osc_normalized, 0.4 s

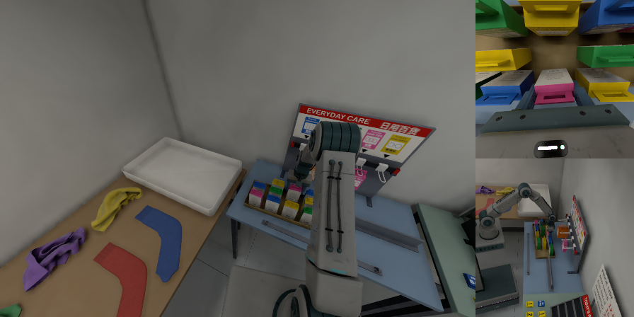R 602 -26 83, -2 0 -100, 14 99 0, 65. Base. Camera 5 166 817, 72 14 -68, 20 -98 0

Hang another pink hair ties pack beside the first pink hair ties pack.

[0.000, 0.000, 0.132, 0.000, 0.001, -0.014, -0.12, 0.000, 0.000, 0.000]
